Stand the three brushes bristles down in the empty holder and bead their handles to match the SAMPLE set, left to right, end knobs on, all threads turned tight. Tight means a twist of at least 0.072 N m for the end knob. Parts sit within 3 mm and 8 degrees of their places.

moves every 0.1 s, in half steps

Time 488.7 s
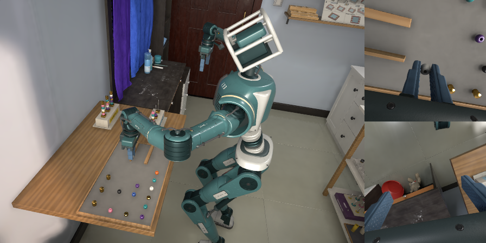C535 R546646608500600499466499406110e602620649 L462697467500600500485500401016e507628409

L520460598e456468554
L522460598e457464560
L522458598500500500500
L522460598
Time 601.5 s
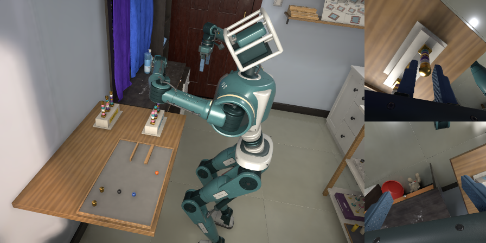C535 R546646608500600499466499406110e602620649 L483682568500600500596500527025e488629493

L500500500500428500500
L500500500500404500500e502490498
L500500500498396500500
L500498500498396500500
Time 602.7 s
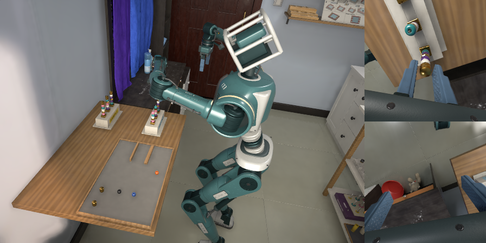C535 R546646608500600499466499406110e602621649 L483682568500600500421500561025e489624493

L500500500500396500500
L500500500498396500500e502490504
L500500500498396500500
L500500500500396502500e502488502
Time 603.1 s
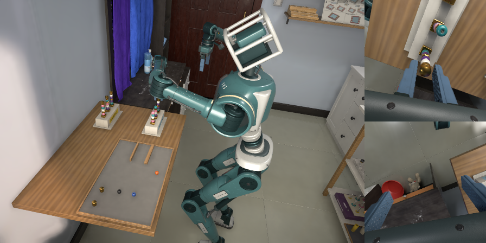C535 R546646608500600499466499406110e602620649 L483682568500600500401500488025e489623493

L500500500500396500500
L500500500500398500500e504486500
L500500500498396500500
L500500500498396500500
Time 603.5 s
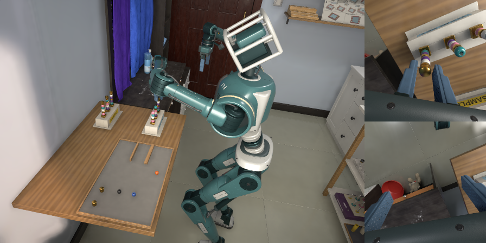C535 R546646608500600499466499406110e602621649 L483682568500600500438500422025e490620493

L500500500500396500500e502490500
L500500500500396500500
L500500498500396502500e504484501
L500500500500396502500
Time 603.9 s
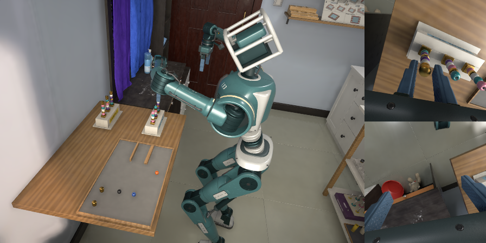C535 R546646608500600499466499406110e602621649 L483682568500600500512500401025e491618494

L500498500500396500500
L500500500500396500500e504486503
L500500500498396500500
L500500500498396500500
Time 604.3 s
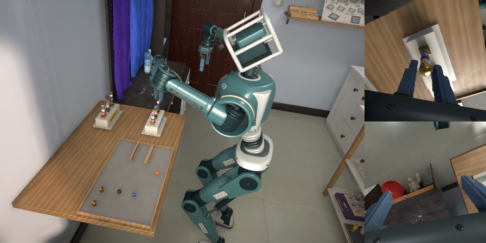C535 R546646608500600499466499406110e602621649 L483682568500600500578500438025e492615494

L500500500500398500500e506484503
L500500500500428502500
L500500500500470500500
L500500500500494500500
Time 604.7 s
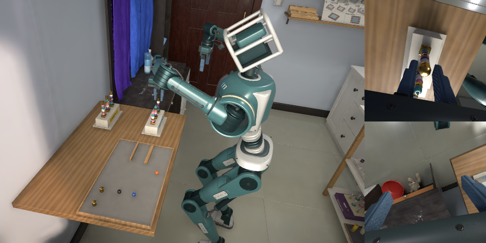C535 R546646608500600499466499406110e602621649 L483682568500600500599500485025e493613495

L500500500500500500494
L500500500
hold
L500500500500500500494
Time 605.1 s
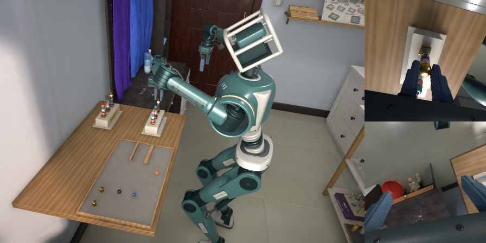C535 R546646608500600499466499406110e602621649 L483682568500600500599500485019e493613495

hold
L500500500500500500494
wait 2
L500500500500544500500
L500500500500588500500e496510497
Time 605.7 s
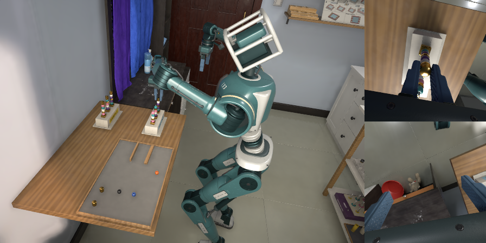C535 R546646608500600499466499406110e602621649 L483682568500600500596500473018e493614495

L500500500502602500500
L500500500502602498500
L500500500500604498500e496514499
L500500500500604500500
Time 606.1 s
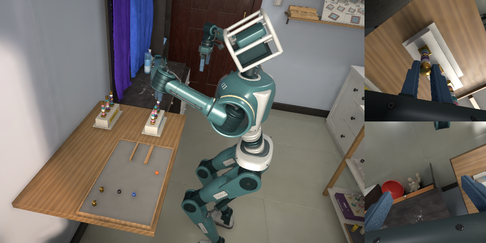C535 R546646608500600499466499406110e602621649 L483682568500600500549500413018e491617494

L500500500500604500500
L500500500500604500500e498508498
L500500500500604500500
L500500500500604500500
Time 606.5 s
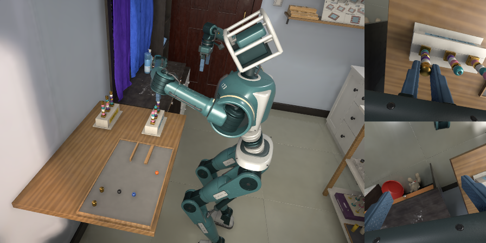C535 R546646608500600499466499406110e602621649 L483682568500600500474500403018e490619494

L500500500500604498500
L500500500500604498500e498508498
L500500500502604498500
L500498502502604500500
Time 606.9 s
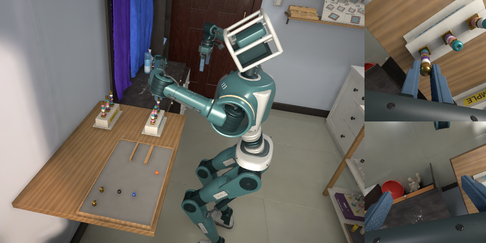C535 R546646608500600499466499406110e602620649 L483682568500600500414500450018e490622493

L502500502502604500500e498508500
L502500500500604500500
L502500500500604500500
L500500500500604498500e500504500
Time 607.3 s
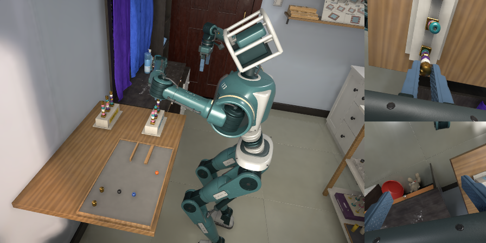C535 R546646608500600499466499406110e602621649 L483682568499600500403499525018e489624493

L500500500500604498500
L502500500500604500500
L502500500500604500500
L500500500500604498500e500504500
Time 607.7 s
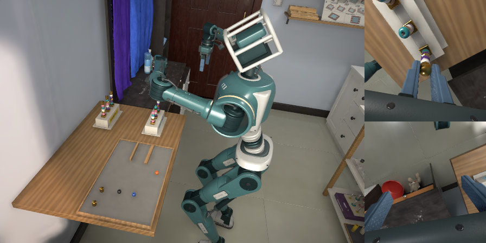C535 R546646608500600499466499406110e602621649 L483682568500600500449500586018e489626493

L500500500500604498500
L500500500502604500500
L500500500502604500500
L500500500500604500500e500502500
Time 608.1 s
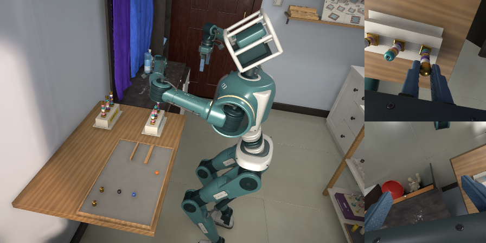C535 R546646608500600499466499406110e602621649 L483682568500600500525500597018e489628493

L500498500500604500500
L500498500502604500500
L500500500502604498500e500502496
L500500500500596498500
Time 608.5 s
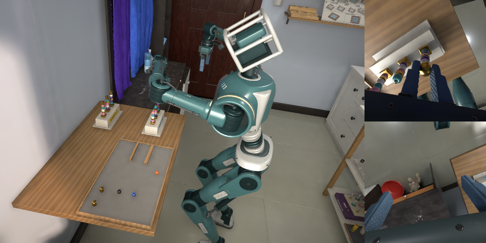C535 R546646608500600499466499406110e602621649 L483682568500600500586500551018e489628493

L500500500500560500500
L500500500500522500500
L500500500
hold
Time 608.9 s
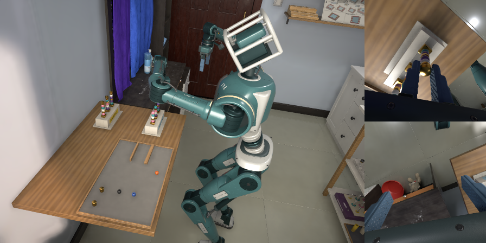C535 R546646608500600499466499406110e602621649 L483682568500600500597500526018e489628493

L500500500500500500510
L500500500500500500507
hold
hold
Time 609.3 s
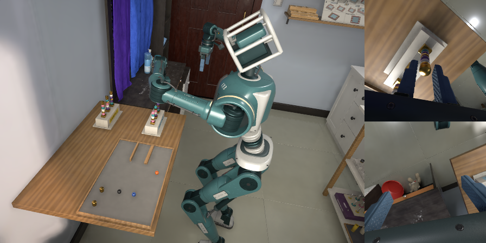C535 R546646608500600499466499406110e602621649 L483682568500600500597500526025e489628493

L500500500500492500500
L500500500500456500500
L500500500500418500500
L500500500500400500500e500492498
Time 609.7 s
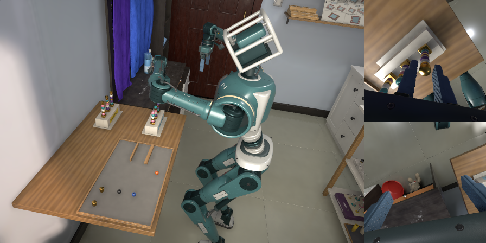C535 R546646608500600499466499406110e602621649 L483682568500600500583500555025e489629493

L500500500500396500500
L500500500500396502500
L500502500498396500500e502492500
L500500500498396500500
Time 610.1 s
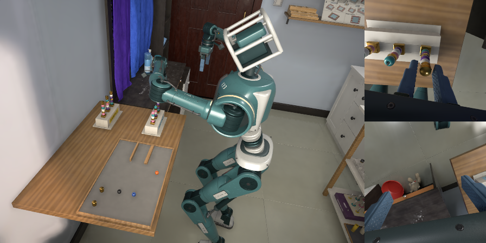C535 R546646608500600499466499406110e602621649 L483682568500600500520500598025e489627493

L500498500500396500500
L500500500500396500500
L500502500498396500500e502492502
L500500500498396500500
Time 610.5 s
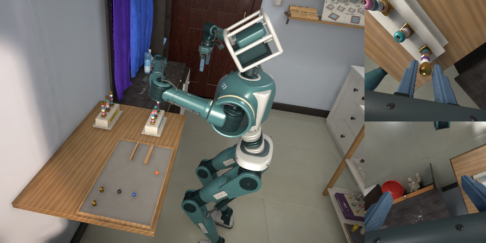C535 R546646608500600499466499406110e602621649 L483682568500600500445500584025e489626493

L500498500500396502500
L500500500500398502500e502488500
L500502500500396500500
L500500500500396500500
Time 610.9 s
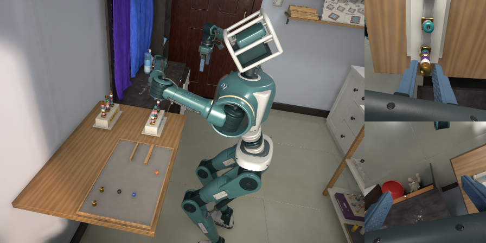C535 R546646608500600499466499406110e602621649 L483682568500600501402500521025e489624493

L500500500498396500500e502492504
L500500500498396500500
L500500500500396500500e502488502
L500500500500396500500
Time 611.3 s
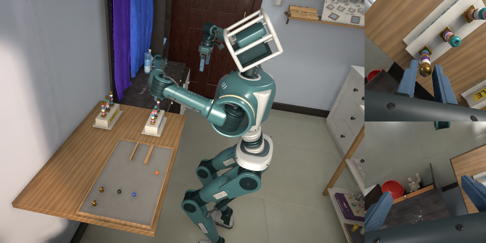C535 R546646608500600499466499406110e602620649 L483682568500600500416500446025e490622493

L500500500500396500500e504486501
L500500500500396500500
L500500498498398500500
L500500500498396500500
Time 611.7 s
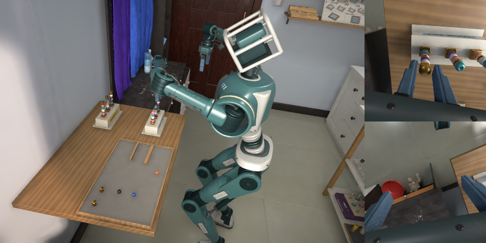C535 R546646608500600499466499406110e602621649 L483682568500600500478500402025e490620493

L500500500500396502500e504484501
L500500500500396502500
L500500500500396500500
L500502500500396500500e504486503
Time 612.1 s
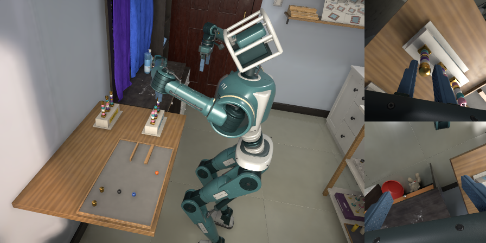C535 R546646608500600499466499406110e602621649 L483682568500600500553500415025e491617494

L500500500500396500500
L500498500498396500500
L500500500498404500500e509482505
L500502500500440502500
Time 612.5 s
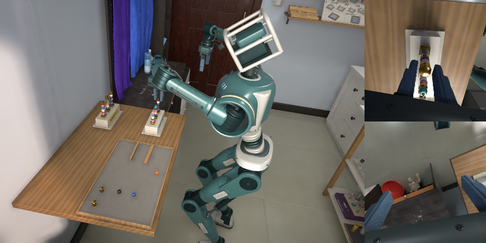C535 R546646608500600499466499406110e602621649 L483682568501600500597499476025e492614495

hold
hold
L500498500500500500494
hold
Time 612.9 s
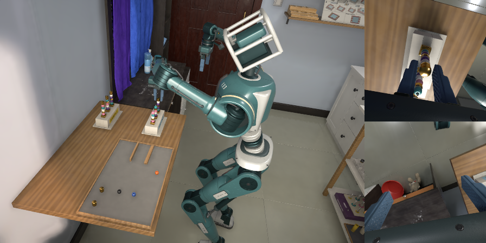C535 R546646608500600499466499406110e602621649 L483682568500600500599500485021e493613495

L500500500500500500494
hold
L500500500500500500494
hold
hold
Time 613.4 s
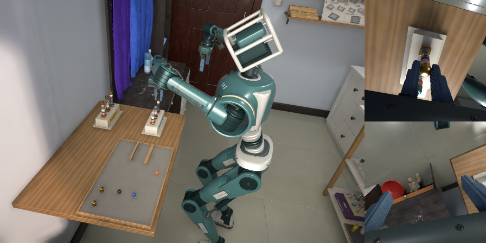C535 R546646608500600499466499406110e602621649 L483682568500600500599500485018e493613495

L500500500500544500500
L500500500500588498500
L500500500500604498500
L500500500500604500500e496512497
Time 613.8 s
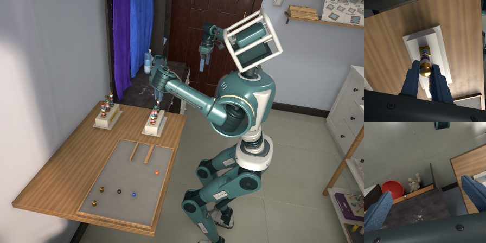C535 R546646608500600499466499406110e602621649 L483682568500600500572500431018e492616494

L500500500502604500500
L500500500500604498500
L500500500500604498500e498510498
L500500500500604500500
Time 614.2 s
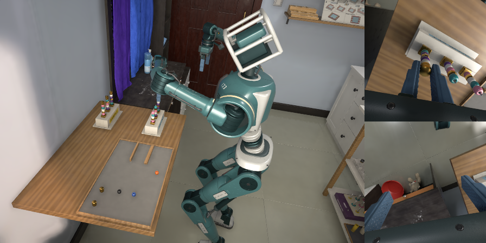C535 R546646608500600499466499406110e602621649 L483682568500600500502500400018e491619494

L500500500502604500500
L500500500502604498500e496510499
L500500500500606498500
L500500502500606500500
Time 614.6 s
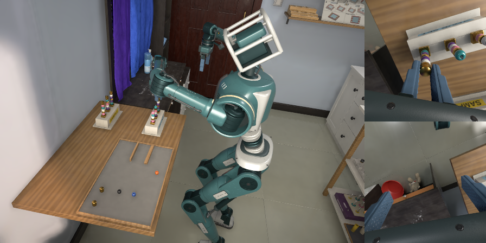C535 R546646608500600499466499406110e602620649 L483682568500600500431500428018e490621493

L500500502502604500500e498510498
L500500500502604500500
L502500500500604500500
L502500500500604500500e498506500
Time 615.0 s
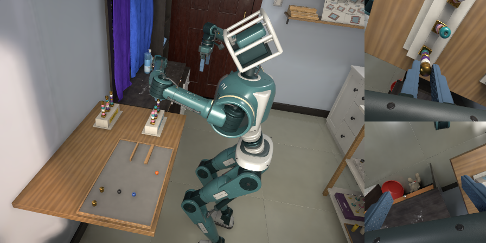C535 R546646608500600499466499406110e602621649 L483682568499600500400499498018e489624493

L500500500500604498500
L500500500500604498500
L502500500500606498500e500506500
L500500500500606500500
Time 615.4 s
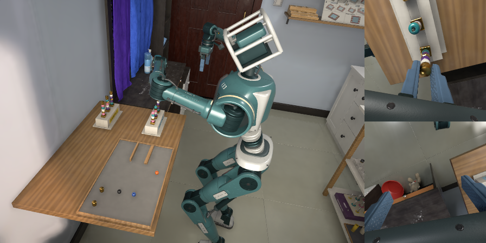C535 R546646608500600499466499406110e602621649 L483682568500600500428500569018e489625493

L500500500502604500500
L500500500502604500500e498506498
L500500500500606500500
L500500500500598500500
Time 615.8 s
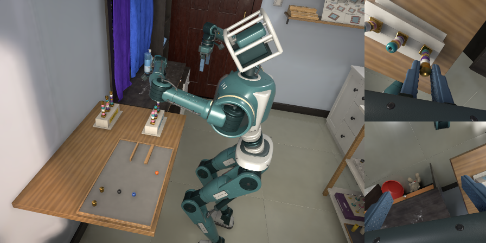C535 R546646608500600499466499406110e602621649 L483682568500600500497500600018e489627493

L500500500500562500500
hold
hold
hold
L502500500500500500512
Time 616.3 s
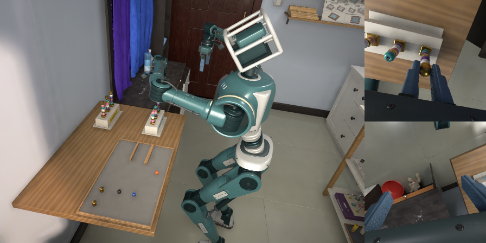C535 R546646608500600499466499406110e602621649 L483682568500600500515500599018e489628493

hold
L500500500
hold
L500500500500476500500e500494500
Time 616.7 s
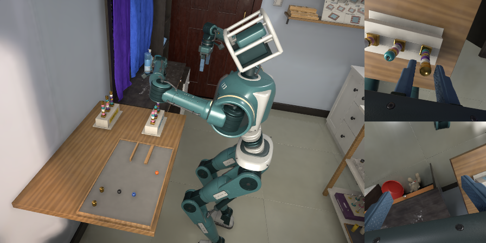C535 R546646608500600499466499406110e602621649 L483682568500600500515500599030e489628493

L500500500500432500500
L500500500500400500500e502488500
L500502500500390500500
L500500500500390500500
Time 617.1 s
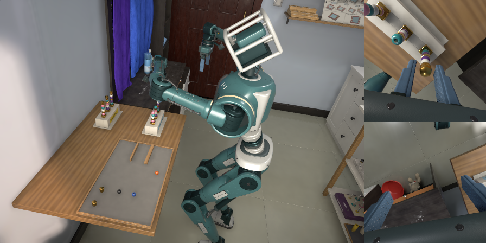C535 R546646608500600499466499406110e602621649 L483683568500600500453500588030e489626493

L500500500500390500500e500494502
L500500500498414500500
L500500500498458500500
hold
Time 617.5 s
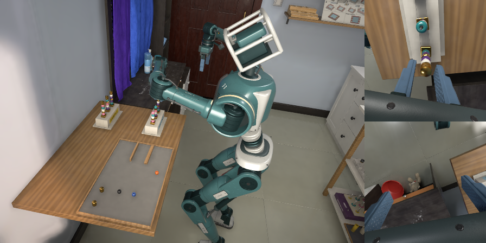C535 R546646608500600499466499406110e602620649 L483683568500600500411500546030e489625493

hold
L500470500500492500500
L497446494500480500500
L488450469500472500500e496468468
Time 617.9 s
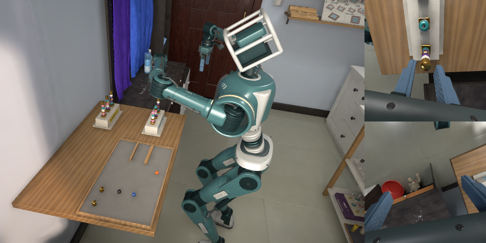C535 R546646608500600499466499406110e602620649 L483677567500600500408500539030e489622493

L478472438500468500500e486472439
L471490415500464500500
L468504403500464500500
L465510398500464500500
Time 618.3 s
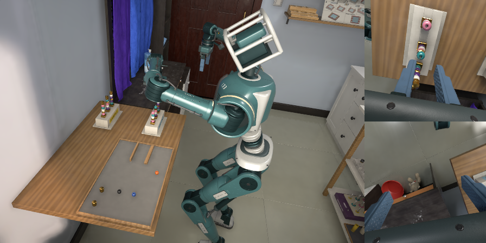C535 R546646608500600499466499406110e602621649 L477673550500600501401500515030e486619476

L465510398500464500500
L465512398498464498500e500502405
L465516400498462498500e507502408
L465520400500462500500e511506412
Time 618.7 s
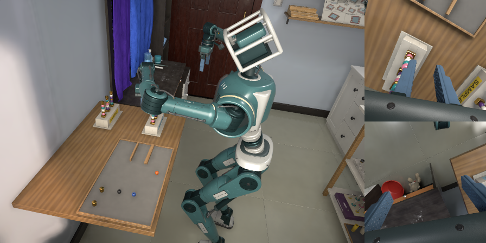C535 R546646608500600499466499406110e602621649 L469676528500600501401500486030e485620454

L467522401500464500500
L467524401498464500500
L465528402498464500500
L465528400498464500500
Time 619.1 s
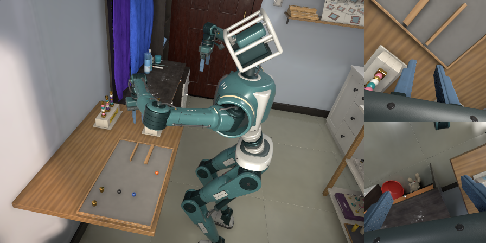C535 R546646608500600499466499406110e602621649 L462682506499600500408500460030e490624436

L465526402500464500500
L465526402500464500500e531512440
L465528402500464500500
L467526401500464500500
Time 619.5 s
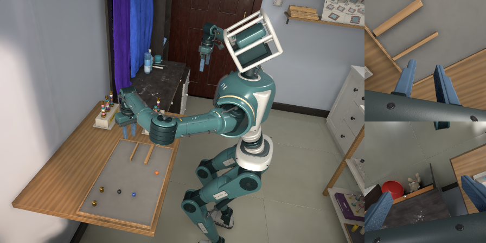C535 R546646608500600499466499406110e602621649 L455688484500600501423500436030e497627422

L467528401498464500500
L465528402498464500500
L463526402500462500500
L465528402500464500500e527506470
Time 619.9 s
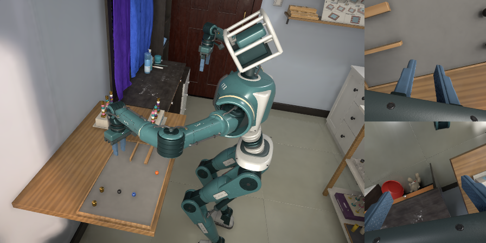C535 R546646608500600499466499406110e602621649 L448694462500600500444500417030e503631413

L465530402500464500500
L466532406498464500500
L468536407498466500500
L472534419498468502500
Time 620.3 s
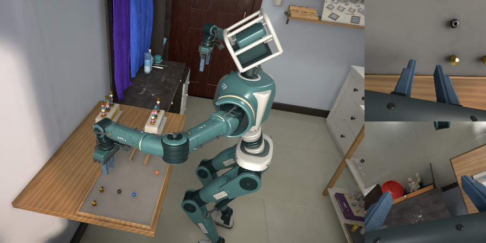C535 R546646608500600499466499406110e602621649 L440701441500600500468500405030e507634409

L477530432500472502500
L484524452500480500500
L488518469500488500500
L494508487498494500500
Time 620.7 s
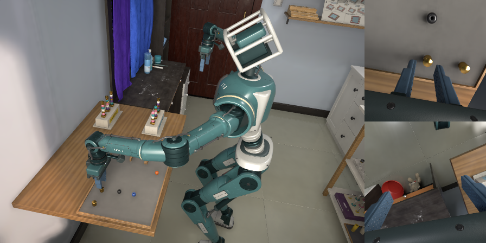C535 R546646608500600499466499406110e602621649 L437706430500600500483500401030e507636409

hold
L500500500
hold
L500502500
L500518500
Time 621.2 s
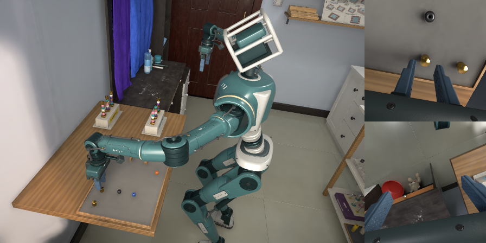C535 R546646608500600499466499406110e602621649 L437707429500600499484499401030e507636409

L500534500
L500536500502500500500
L500530500
L500516500
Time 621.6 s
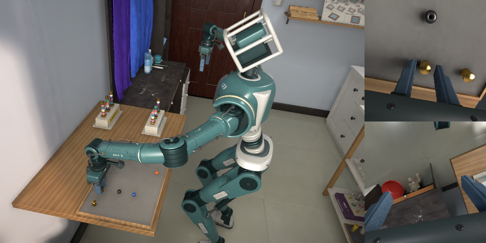C535 R546646608500600499466499406110e602621649 L437714429500600500484500401030e506638410

hold
hold
L500500500500500500483
hold
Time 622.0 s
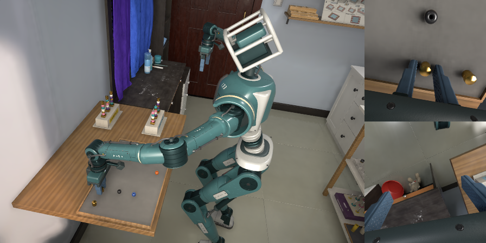C535 R546646608500600499466499406110e602621649 L437714429500600500484500401022e506638410

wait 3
L500500500500500500494
hold
hold
L503472510e503484496
